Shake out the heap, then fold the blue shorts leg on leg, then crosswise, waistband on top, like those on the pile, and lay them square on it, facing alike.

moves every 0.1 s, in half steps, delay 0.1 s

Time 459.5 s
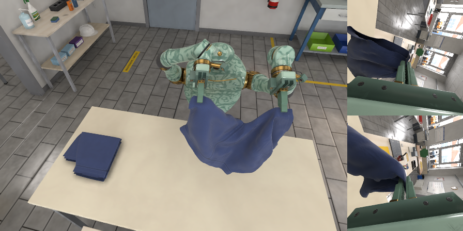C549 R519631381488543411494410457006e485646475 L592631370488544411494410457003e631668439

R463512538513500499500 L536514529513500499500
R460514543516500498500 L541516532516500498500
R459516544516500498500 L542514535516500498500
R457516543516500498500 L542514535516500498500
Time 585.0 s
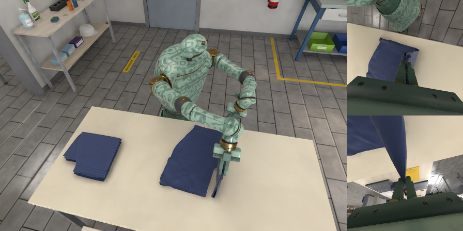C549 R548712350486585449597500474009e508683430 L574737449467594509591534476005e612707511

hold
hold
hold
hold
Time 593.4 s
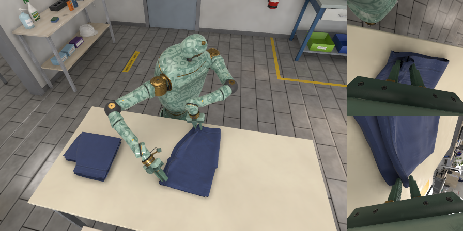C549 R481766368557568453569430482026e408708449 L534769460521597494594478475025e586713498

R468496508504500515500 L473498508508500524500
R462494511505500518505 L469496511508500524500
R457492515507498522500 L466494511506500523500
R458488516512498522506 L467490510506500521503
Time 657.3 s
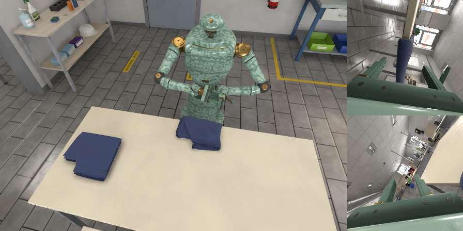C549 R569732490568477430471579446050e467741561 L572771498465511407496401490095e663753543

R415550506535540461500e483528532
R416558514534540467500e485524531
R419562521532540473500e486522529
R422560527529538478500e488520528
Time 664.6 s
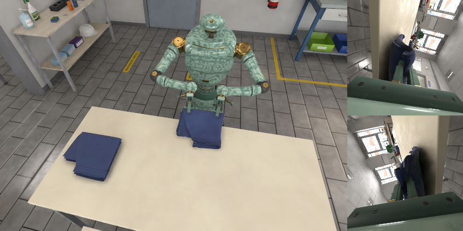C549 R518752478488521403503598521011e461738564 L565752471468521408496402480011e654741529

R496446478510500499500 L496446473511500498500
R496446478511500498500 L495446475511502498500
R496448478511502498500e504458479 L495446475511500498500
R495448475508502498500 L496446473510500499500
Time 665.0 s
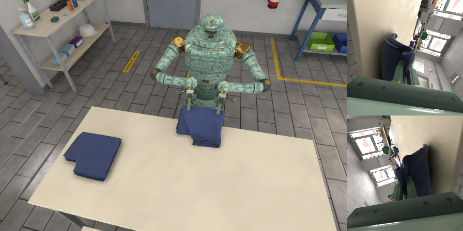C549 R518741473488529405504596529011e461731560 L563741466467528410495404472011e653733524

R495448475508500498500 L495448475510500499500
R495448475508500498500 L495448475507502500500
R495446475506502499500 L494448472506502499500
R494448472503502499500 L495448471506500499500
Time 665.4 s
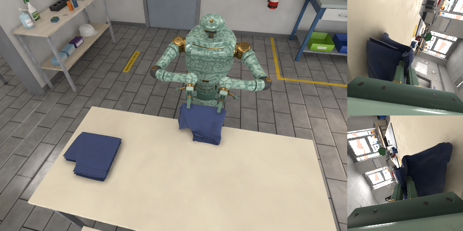C549 R517730467487536408506593535011e463723555 L562730460467535412494406465008e650725521

R493450471504500501500 L497448469504500501500e486460486
R493450471506500499500 L494448470504502501500
R494448472506502499500 L494448470506502499500
R496448473 L496446473
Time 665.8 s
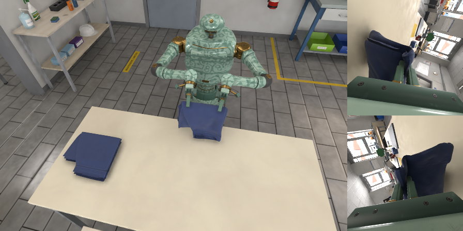C549 R515720461487540409506592539011e466716552 L561720453467539414493408461008e647717518

R495446475503500499500 L495446475503500499500
R496446478506500499500e517458489 L497446476506500499500
R496444481e517456489 L497446479506500499500
R496444485503502499500 L497444483504500501500
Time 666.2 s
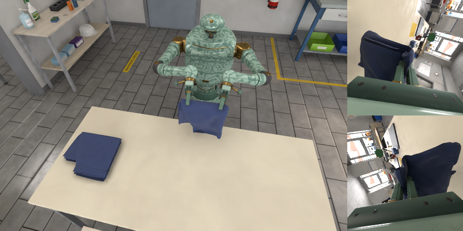C549 R514709455487543411507590542011e470708549 L560709447467542416492410458008e642710516

R497446486504502498500 L497444486503500499500
R498448489 L498446489503502499500
R497452493503500499500 L498452492
R498462496 L499462494502500501500
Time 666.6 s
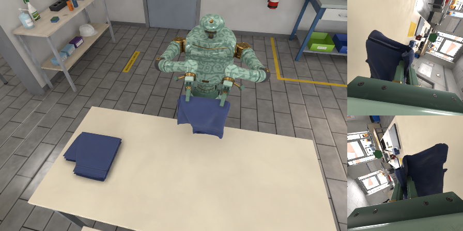C549 R513698451486546412509589545011e474700547 L559698443466545417491411455008e638703515

R499474497 L501474496
R500486500 L500486500
L501494503500500500500
L501496503
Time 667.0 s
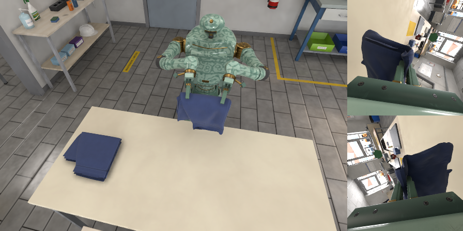C549 R513693450486547413509588546011e476697547 L559692442466546418491411454008e636700514

hold
hold
hold
hold
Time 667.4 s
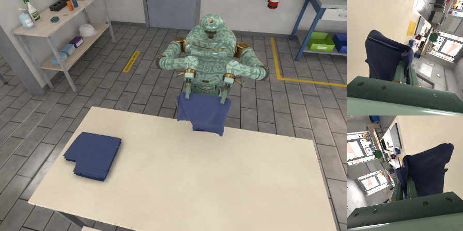C549 R513692450486546413509589546011e476697547 L559692442466546418491412454008e636700514

hold
hold
hold
hold
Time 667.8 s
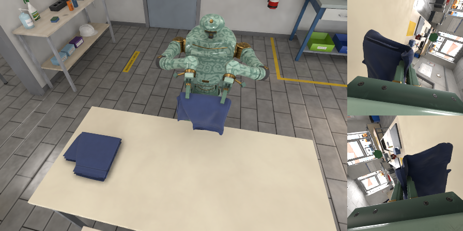C549 R513692450486546413509589546011e476697547 L559692442466546418491412454008e636700514

hold
hold
hold
hold
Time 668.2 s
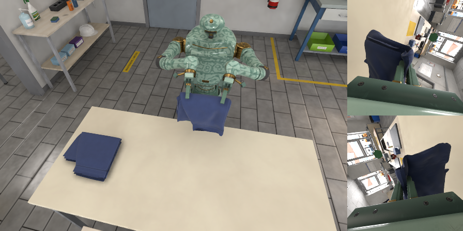C549 R513693450486546413509589546011e476697547 L559692442466546418491412454008e636700514

hold
hold
hold
hold
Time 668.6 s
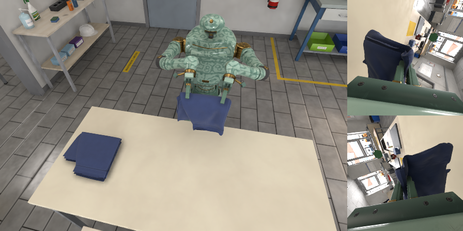C549 R513692450486546413509589546011e476697547 L559692442466546418491412454008e636700514

hold
hold
hold
hold
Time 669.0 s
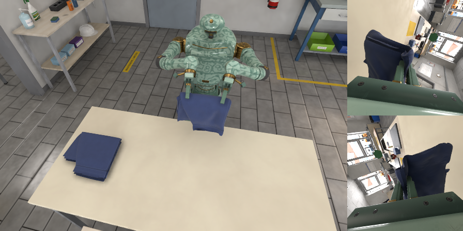C549 R513692450486546413509589546011e476697547 L559692442466546418491412454008e636700514

hold
hold
hold
hold
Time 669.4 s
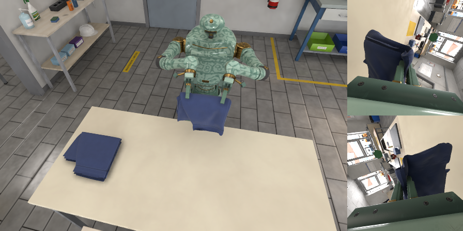C549 R513692450486546413509589546011e476697547 L559692442466546418491412454008e636700514

hold
hold
B501499500
B502497500
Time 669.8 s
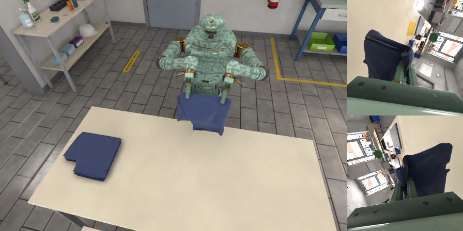C549 R513692450486546413509589546011e476697547 L559692442466546418491412454008e636700514

B503495500
B504493500
B505492500
B505491500
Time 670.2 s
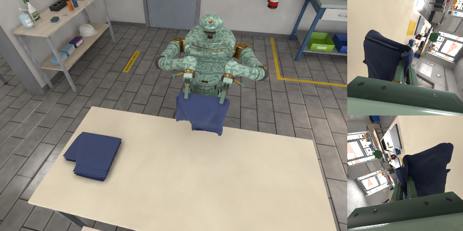C549 R511692450486546413509589546011e474697546 L557692441466546418491412454008e634700514

B506489500
B508487500
R499498502 B509486500
B509485500
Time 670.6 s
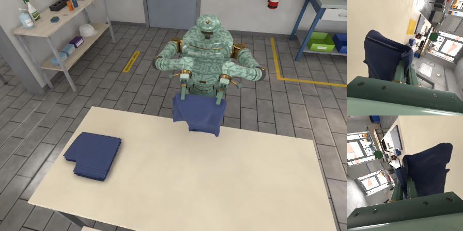C549 R506692448486546412509589546011e469697544 L552692440466546418492411454008e629700512

B510483500
B511481500
B512480500
B513479500
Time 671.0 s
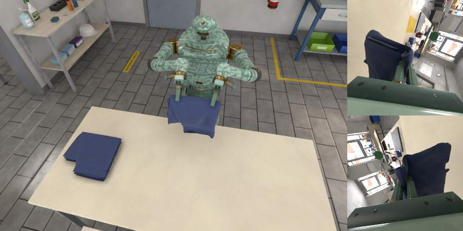C549 R498692445486546413509589546011e461697542 L544692437466546418491412454008e621700509

B514478500
B514476500
B515475500
B515474500
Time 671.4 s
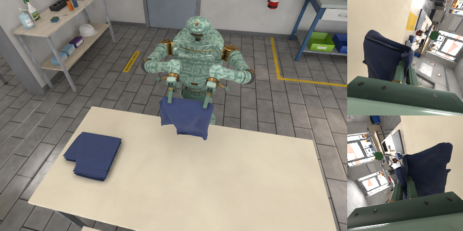C549 R488693442486547413509589546011e451697538 L534692434466546418492412454008e610700506

B516473500
B517472500
B517471500
B518470500
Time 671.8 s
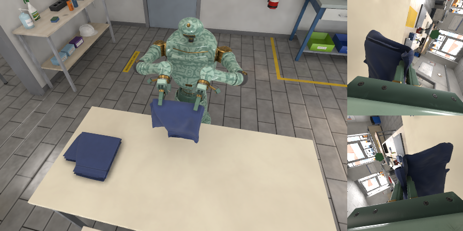C549 R475692438486546413509589546011e438697534 L521692430466546418491412454008e598700502

B518470500
B519469500
B519468500
B519468500
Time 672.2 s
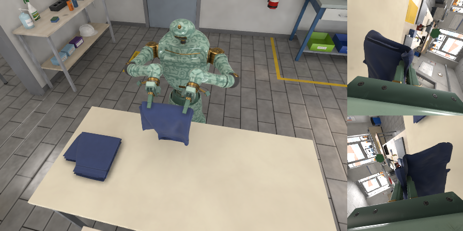C549 R461693433486547413509589546011e424697530 L507692425466546418491412454008e583700497

B519468500
B520467500
B520467500
B520467500
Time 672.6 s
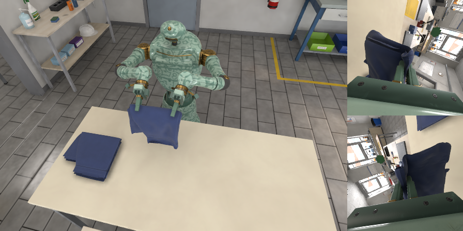C549 R446692428486546413509589546011e408697525 L491692420466546418491412454008e568700492

B520467500
B520466500
B520466500
B520467499
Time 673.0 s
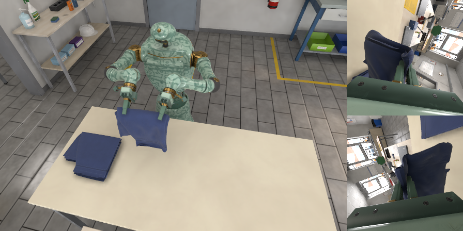C549 R430692423486546413509589546011e393697519 L476692415466546418491412454008e552700487

B520467500
B520467500
B519468500
B519469500
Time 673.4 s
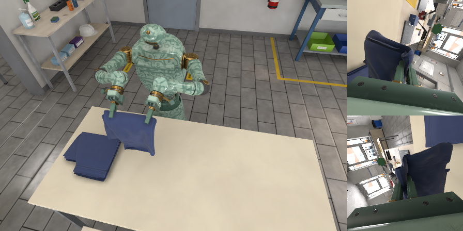C549 R414693418486547413509589546011e377697514 L460692410466546418491412454008e536700482

B518469500
B518469500
B518470500
B518471500
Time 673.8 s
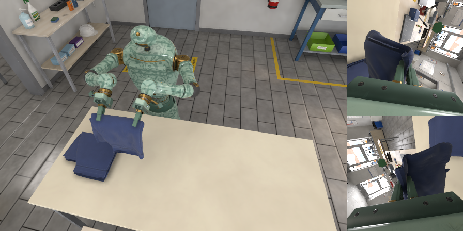C549 R401693414486547413509589546011e362697510 L447692406466546418491412454008e522700477

B517472500
B516473500
B516474500
B515474500
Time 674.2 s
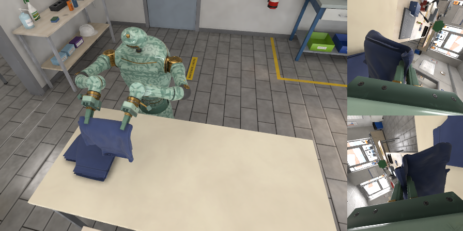C549 R386693409486547413509588546011e349697505 L431692401466546418491412454008e508700473

B514475500
B514477500
B513479500
B512480500
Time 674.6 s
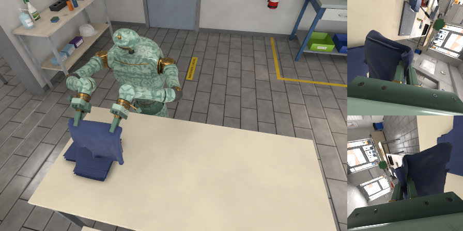C549 R374692405486546413509589546011e337697502 L420692397466546418491412454008e497700469

B511481500
B511482500
B510484500
B509486500
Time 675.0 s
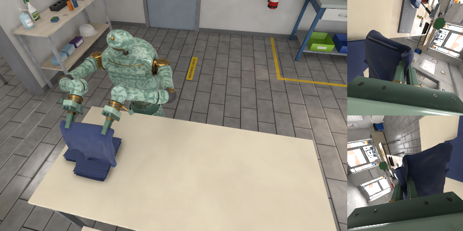C549 R365692402486546413509589546011e328697499 L411692394466546418491412454008e488700466

B508487500
B507488500
B506490500
B505491500
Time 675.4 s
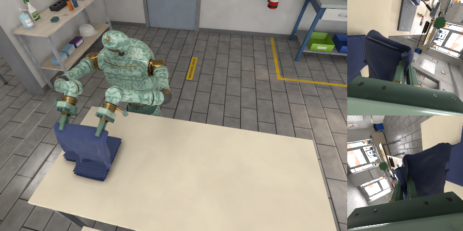C549 R359693400486547413509589546011e322697496 L404692392466546418491412454008e481700464

B504493500
B503495500
B502497500
hold
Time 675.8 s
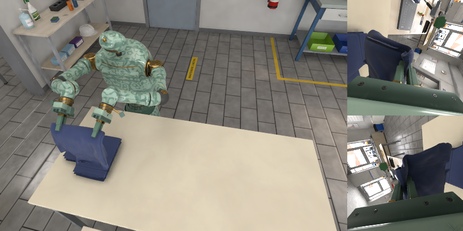C549 R355693399486547413509589546011e318697495 L401692391466546418491412454008e478700463

hold
hold
hold
hold
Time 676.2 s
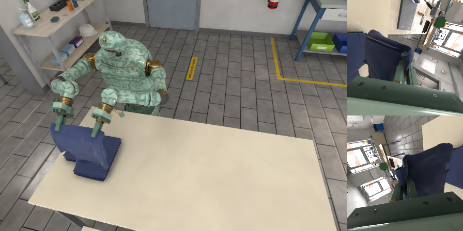C549 R355692399486546413509589546011e318697495 L401692391466546418491412454008e477700463

hold
hold
hold
hold
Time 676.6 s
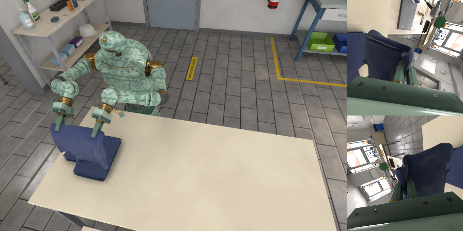C549 R355693399486546413509589546011e318697495 L401692391466546418491412454008e478700463

hold
R494498498 L493498496
R486498493 L485498490
R475500483497502501500 L476500482497502501500
R468500479 L469500475496502499500
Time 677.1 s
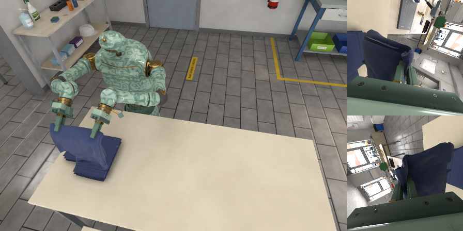C549 R354693398486547413509588546011e318697495 L399692389466546418492412454008e476699463

R466502475496502502500 L465502470496502499500
R466502472494504501500 L462502467494504501500
R467504471494504501500 L464506467494504501500
R471508471494502501500 L469510467
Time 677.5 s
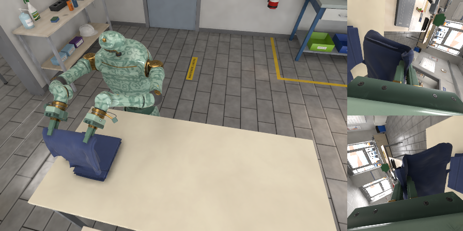C549 R346694392484544412509590543011e318698495 L392693383464544417491410457008e467699462

R474510471494502501500 L473512468494504501500
R478512471494504501500 L478512468
R484514470 L485516468494502501500
R488518471496502502500 L488516471494502501500
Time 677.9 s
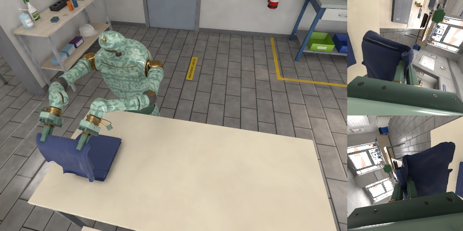C549 R341696385482541411509591540011e320699494 L386696375462541417490409459008e459700462

R492522476494502501500 L491522475494502501500
R494526479494500501500 L496526478494500501500
R496520485 L496522485
R498514489497500501500 L499514490497500501500
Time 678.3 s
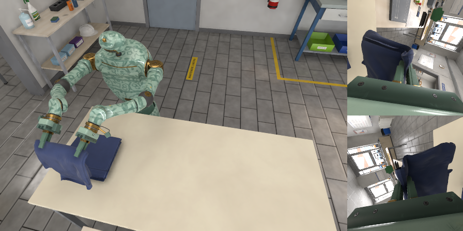C549 R339701379481539410509592538011e323701493 L384701369461538416490408462008e455702463

R499506497
L502500501497500501500
hold
hold
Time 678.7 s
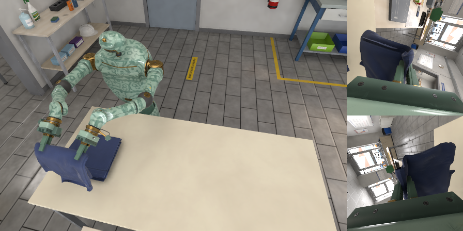C549 R339704378481538409508593537011e324702493 L384703367461537416491407464008e454703463

hold
hold
hold
R499496504
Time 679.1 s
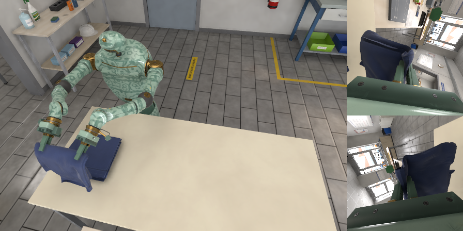C549 R338704378481538409508593537011e324702493 L383704367461537415491407464008e454703463

hold
R501496503
hold
hold
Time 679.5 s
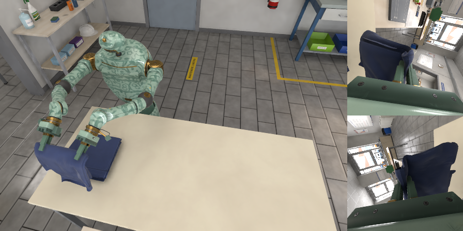C549 R338703378481538409509593537011e324702493 L383704367461537415491407464008e454703463

R501502506 L501502506500500500500
R502508511 L502508511
R503516517501500498500 L505516518503500499500
R507520522 L506520523
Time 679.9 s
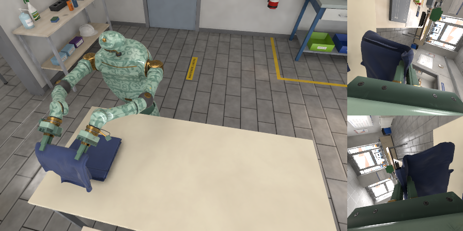C549 R339705379481538409509593537011e322703493 L384705368461537416491407464008e455704462

R508524527503500499500 L506524528503500499500
R506528530503500499500 L509528530503500499500
R508530532503500499500 L508528532503500499500
R508528532503500499500e475516512 L507528533503500499500
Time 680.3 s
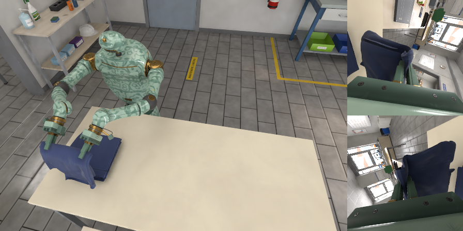C549 R340710384481540410509592538011e318707495 L385710373461539416490408461008e461709462

R507528533503500499500e475514512 L507526533503500499500
R508526534 L508526534
R508526534503500499500 L508526534503500499500
R508526534 L508528534
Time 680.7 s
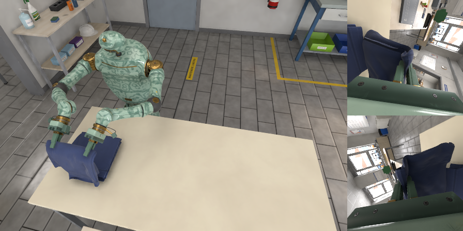C549 R342717391482541411510591540011e312711498 L387716380462541417490409460008e467714462

R508526534 L508526534e525512502
R508528534503500499500 L508528534501500498500e525512502
R508526534 L508526534503502499500e521516504
R508528534 L508528534
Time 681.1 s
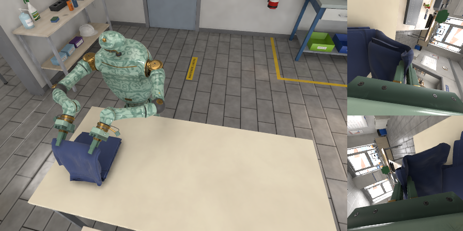C549 R343723398482542411510591541011e308716500 L388723387462542418490409459008e472717463

R508526534 L507526533
R508528534 L507528533501500498500
R508528532501500498500 L508528532
R508528532 L508528534
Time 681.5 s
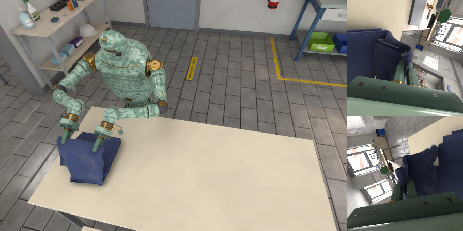C549 R345729405482543412510590542011e305720503 L390729394461543418489410458008e476722464

R507526533 L510526533
R508528534 L507528533
R510528533502500501500 L507528533
R508528532 L508528534503500499500
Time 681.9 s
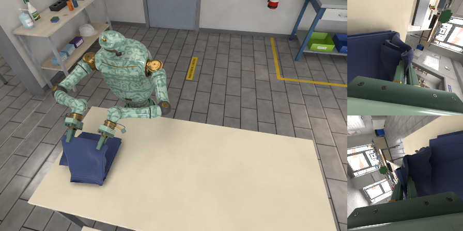C549 R347735412482544412510590542011e303725506 L391735401461543419489410457008e480726466

R507526533 L510526533
R507528533e491514511 L508528532
R507524529501500498500 L507526529
R507522526 L505522525
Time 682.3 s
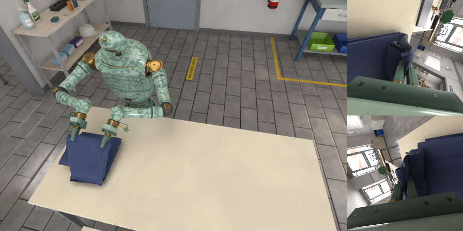C549 R348741418482544412510590543011e301729509 L393741408462544419489411456008e483731468

R504516519 L504514519
R503510514 L503510517e505500503
hold
R502500504 L501500503
